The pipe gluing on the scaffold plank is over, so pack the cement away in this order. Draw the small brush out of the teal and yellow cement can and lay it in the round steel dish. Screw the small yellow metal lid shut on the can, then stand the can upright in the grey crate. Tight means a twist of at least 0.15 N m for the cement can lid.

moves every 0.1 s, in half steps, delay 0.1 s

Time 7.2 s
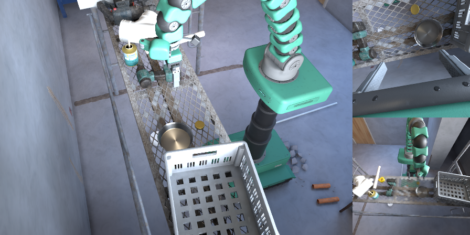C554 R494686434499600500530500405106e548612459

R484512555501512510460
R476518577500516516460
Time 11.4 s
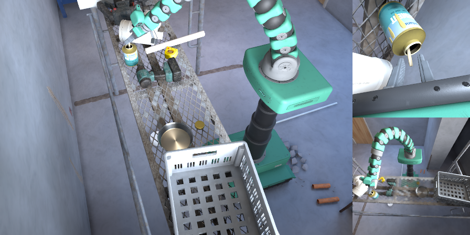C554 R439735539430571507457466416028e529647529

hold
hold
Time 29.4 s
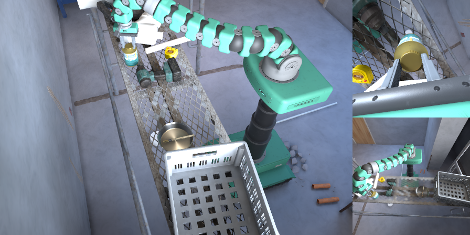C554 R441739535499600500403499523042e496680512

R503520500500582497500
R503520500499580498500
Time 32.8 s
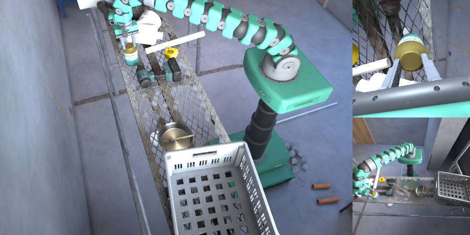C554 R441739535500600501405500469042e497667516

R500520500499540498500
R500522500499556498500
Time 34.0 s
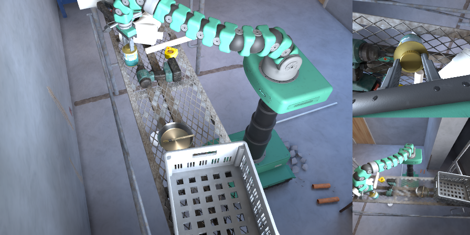C554 R441740534499600500444500583042e496680512

R500520503499526498500
R500520503499524498500
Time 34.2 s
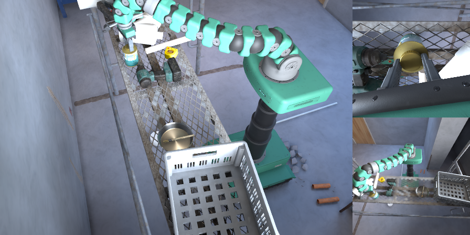C554 R441740534500600500452500588042e496680512

R501520502500524500500
R501520502502524499500
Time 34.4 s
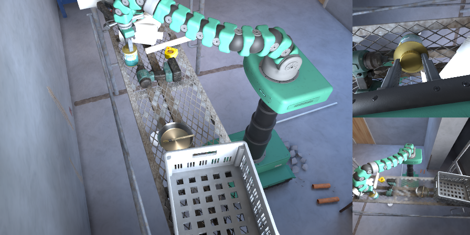C554 R441740535499600500459500591042e496680512

R501520502500538497500
R501520502499554498500
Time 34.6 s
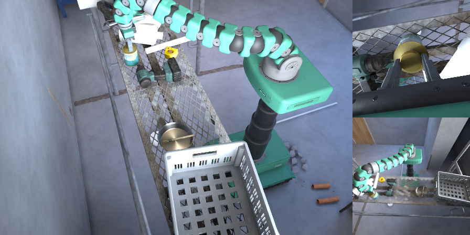C554 R441740535500600500471500596042e496680512

R498500501500488500500
hold
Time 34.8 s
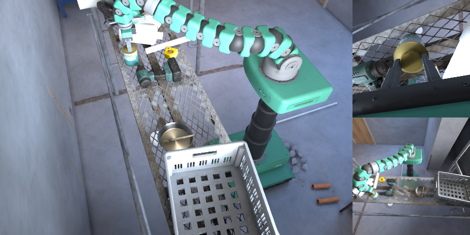C554 R440740534499600500472500596042e496680512

hold
hold
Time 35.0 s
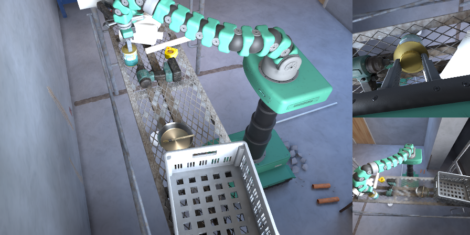C554 R440740535499600500465500594041e496680512

hold
R503478497500500500500e503472500
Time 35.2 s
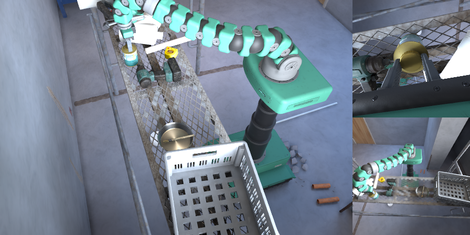C554 R440740535499600500465500594041e496680512

R505454493500498500500e510446499
R510424487500496500500e509438498
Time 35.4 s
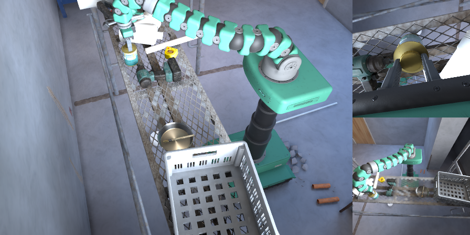C554 R441736534500600500465500593041e496674512

R512410483500496500500e513432497
R512412474500494500500e520416496
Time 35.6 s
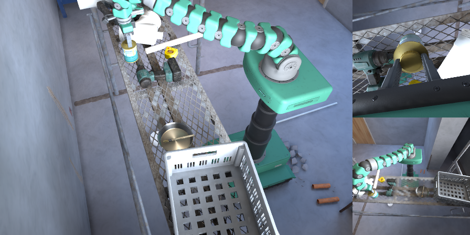C554 R442727532499600500463500593041e498667511

R517424470500492500500e523420494
R520430468498490501500e525428489
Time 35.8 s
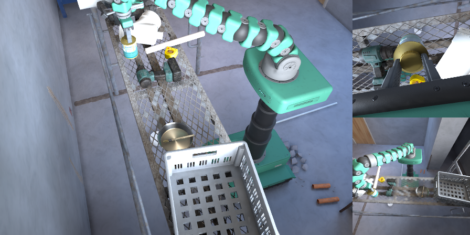C554 R443719529499600500460499592041e500658511

R527436451500488500500e533424477
R534436438500484500500e541414474
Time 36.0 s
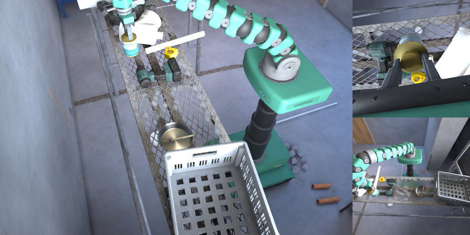C554 R446713524499600500456499590041e504649509

R543446423500480500500e550414466
R546458412499476498500e549426459
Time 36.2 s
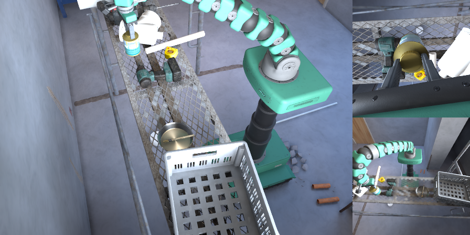C554 R450707516499600501450499586041e510640505

R548468405499474498500
R548476405499474498500
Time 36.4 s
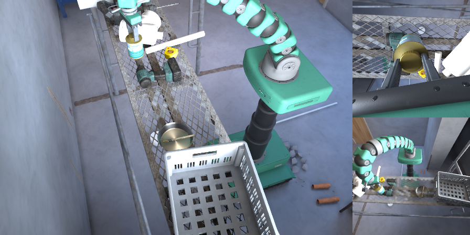C554 R455704506499600501442499581041e515633500

R550482401499474498500
R549482399500472500500
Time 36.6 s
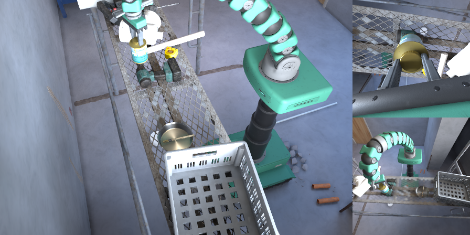C554 R460702495499600501434499575041e520628494

R553484401499472498500
R550480401497474500500
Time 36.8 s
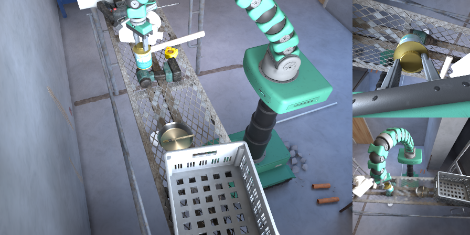C554 R466701485499600501426499568041e525624488

R549484402499474498500
R549484402500474500500
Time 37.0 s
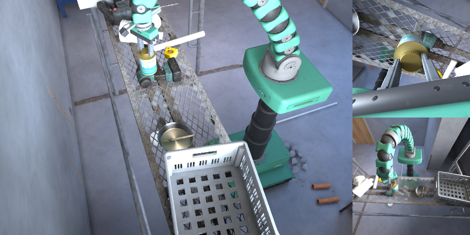C554 R471700474499600500420499560041e530621482

R552484400500474500500
R551484402499474498500
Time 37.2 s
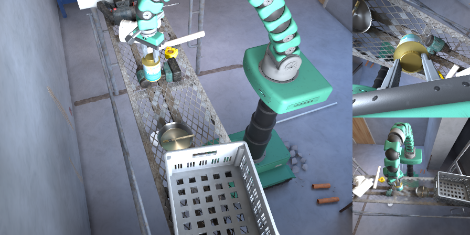C554 R477699463499600501415499552041e535618475

R547484401499474498500
R549484399499472498500
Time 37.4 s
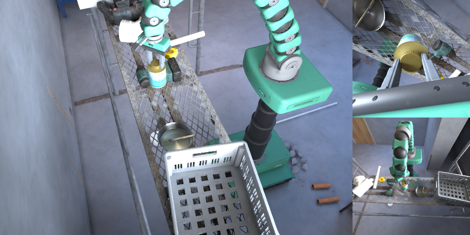C554 R482697453500600501410499544041e539617469

R552484400498472501500
R551484402497474500500
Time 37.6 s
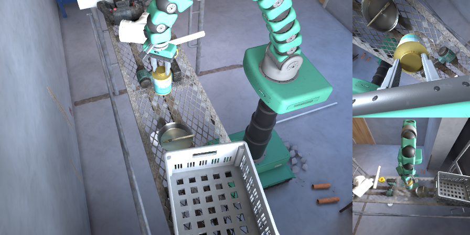C554 R488696442499600501406499534041e543616462

R550484401499474498500
R549488399499474498500
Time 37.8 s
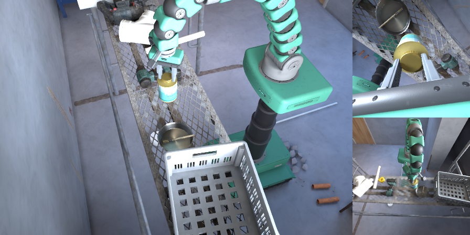C554 R493695431499600500403499524041e547615456

R549490402500474500500
R550488404500474500500
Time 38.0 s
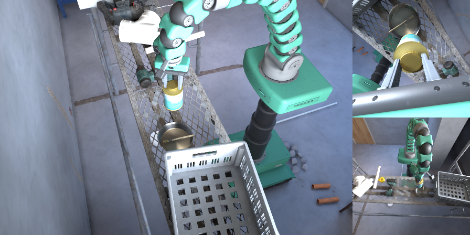C554 R499694421499600501401499515041e550615449

R552488400499472498500
R550490398497472500500
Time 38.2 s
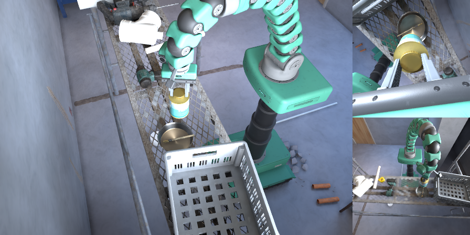C554 R505693410500600501400500504041e553616443

R549492402498474501500
R551494402500474500500
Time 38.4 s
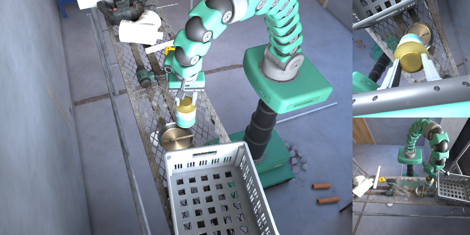C554 R510692399499600501400499494041e556617436

R550494401499474498500
R550496401499474498500
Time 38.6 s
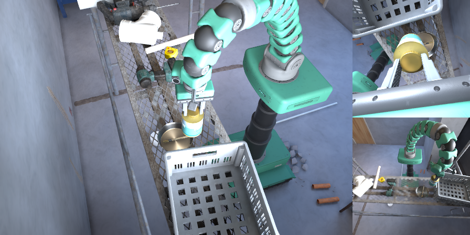C554 R515692389499600501401500484041e558619429

R550498401497474500500
R550496401497474500500
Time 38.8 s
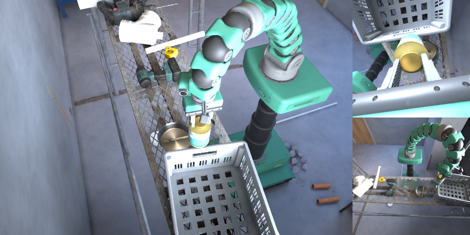C554 R521692378499600501403499475041e560622423

R550502401499474498500
R549504399499474498500e505544431
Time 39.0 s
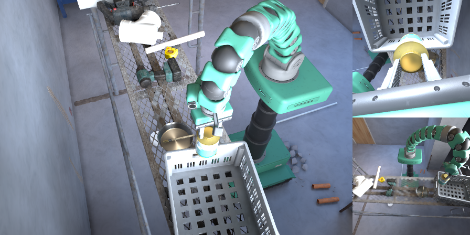C554 R526692367500600501406500465041e561627416

R546526412497476500500e507546437
R539554425498480501500e510552447
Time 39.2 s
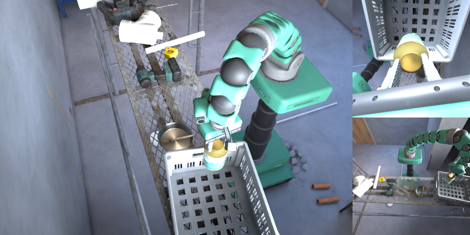C554 R532694357500600500410500456041e562632409

R523582455500486500500e509546464
R510598478
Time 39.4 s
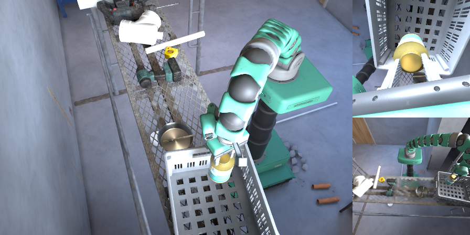C554 R535703351500600501413500451041e563637404

R502604499
R500606503
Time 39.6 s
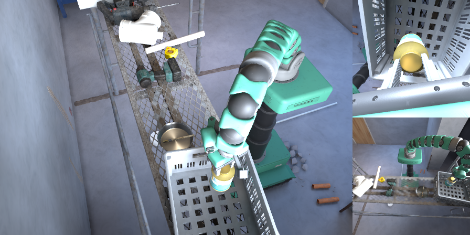C554 R535715351500600501413500451041e563641402

R500600503
R499588506
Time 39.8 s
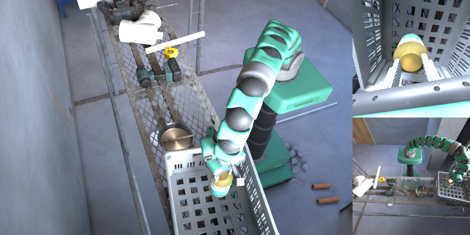C554 R535727351500600500413500451041e564645401

R498566504
R499544506
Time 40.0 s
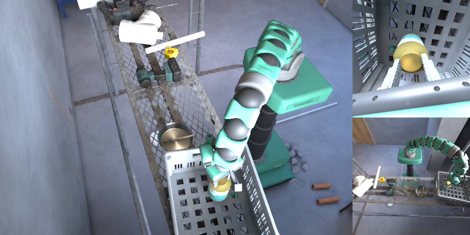C554 R535735351500600500413500451041e563649399

R500520503
hold
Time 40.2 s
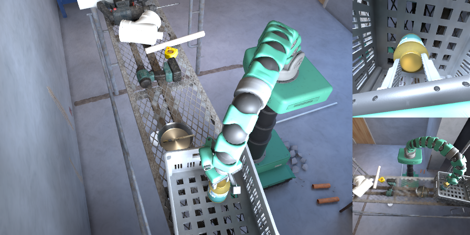C554 R535737351500600500413500451041e563650399

hold
R500498500
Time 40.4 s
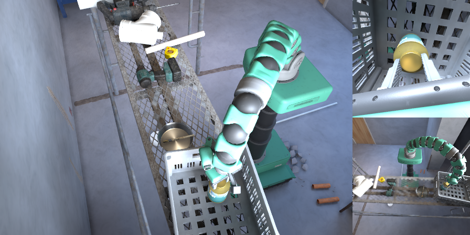C554 R535737351500600500413500451041e563650399

hold
hold
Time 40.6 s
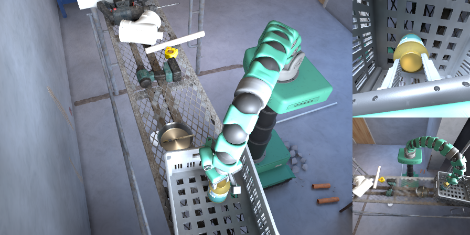C554 R535737351500600500413500451041e563650399

hold
R500496500
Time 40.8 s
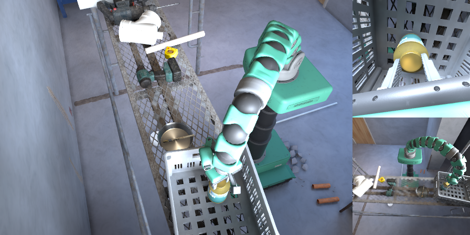C554 R535737351500600500413500451041e563650399

hold
hold
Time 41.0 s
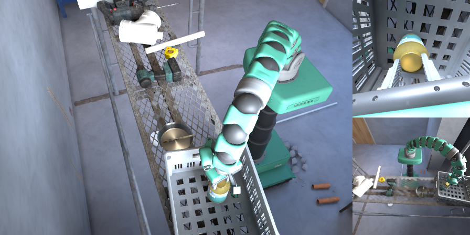C554 R535737351500600500413500451041e563650399

hold
R501498502500500500522
